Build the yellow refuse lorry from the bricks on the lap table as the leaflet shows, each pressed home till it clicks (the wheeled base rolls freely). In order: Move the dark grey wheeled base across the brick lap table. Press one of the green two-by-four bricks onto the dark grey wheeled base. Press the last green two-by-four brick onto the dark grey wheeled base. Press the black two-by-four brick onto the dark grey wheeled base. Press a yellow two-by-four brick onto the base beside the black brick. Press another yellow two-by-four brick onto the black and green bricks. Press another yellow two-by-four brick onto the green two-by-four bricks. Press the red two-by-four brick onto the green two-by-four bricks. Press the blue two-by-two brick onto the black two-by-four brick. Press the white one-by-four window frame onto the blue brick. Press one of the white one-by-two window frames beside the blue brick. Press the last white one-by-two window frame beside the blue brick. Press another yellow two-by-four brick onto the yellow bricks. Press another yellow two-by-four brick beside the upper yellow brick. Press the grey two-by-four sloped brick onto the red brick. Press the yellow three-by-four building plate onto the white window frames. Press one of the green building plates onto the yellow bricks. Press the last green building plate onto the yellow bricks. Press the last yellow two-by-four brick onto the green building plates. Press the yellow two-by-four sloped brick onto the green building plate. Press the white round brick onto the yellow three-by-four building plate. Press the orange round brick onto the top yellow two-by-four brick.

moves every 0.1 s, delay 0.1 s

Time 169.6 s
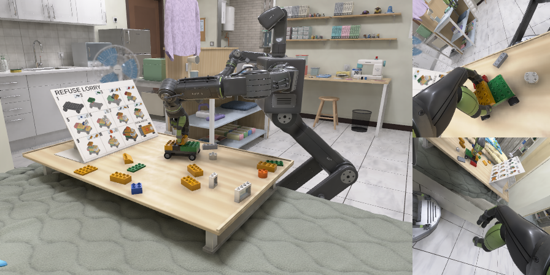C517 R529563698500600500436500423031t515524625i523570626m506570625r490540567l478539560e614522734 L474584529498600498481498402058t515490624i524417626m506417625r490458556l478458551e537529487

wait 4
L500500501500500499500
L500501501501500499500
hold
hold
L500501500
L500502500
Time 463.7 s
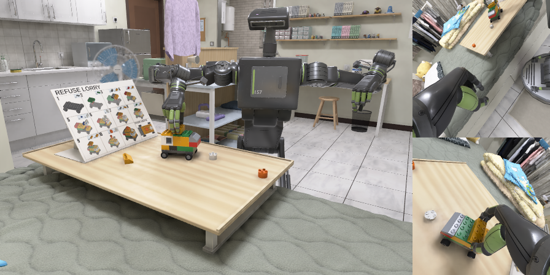C517 R471576529502600498480499402058t515510624i523583625m507583625r490543556l478542551e439533621 L654560550500600500584500554008t515469625i515437625m506456575r490460566l478461559e703544622

R500498500
R500498500t502524496i499486498
R500498499t502524497
hold
Rt501524497i499487499m499490498
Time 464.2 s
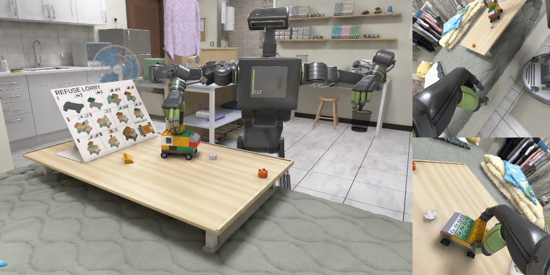C517 R471575530502600498481498402058t516510624i523583625m507583625r490543556l478542551e439533622 L654560551500600500584500554008t515469625i515437625m506456575r490460566l478461559e703544622

hold
hold
hold
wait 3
R500500499501501501500
R501500499502501502500
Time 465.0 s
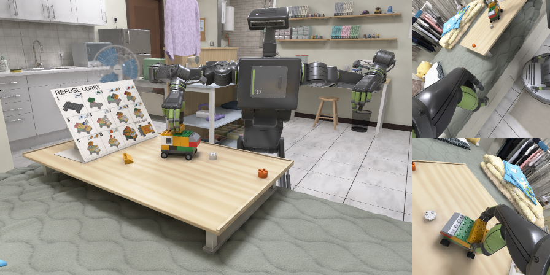C517 R471575529502600498481498402058t515509624i523582625m506583625r490543556l478542551e439533622 L654560550500600500584500554008t515469625i515437625m506456575r490460566l478461559e703544622

R501500498
R500501499
R499502500
R500503500
R500503499
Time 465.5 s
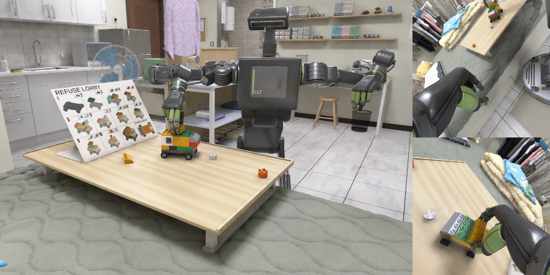C517 R471576529500600499480499402058t515509624i523582625m506583625r490543556l478542551e439534621 L654560550500600500584499554008t515469625i515437625m506456575r490460566l478461559e703544622

R500504499
R500506500
R500508501
hold
hold
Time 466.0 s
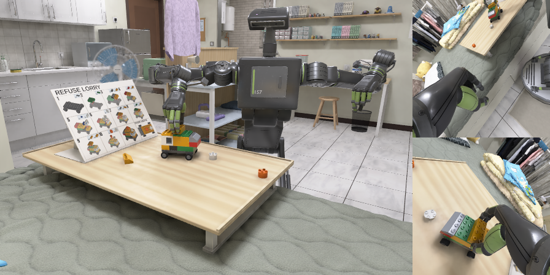C517 R471576529500600498480498402058t515510624i523582625m506583625r490543556l478542551e439534621 L654560551500600500584500554008t515469625i515437625m506456575r490460566l478461559e703544622

hold
hold
hold
R499503500t501512500i499494500m500495500
R499499500500500500500t501500500i500499500m500499500
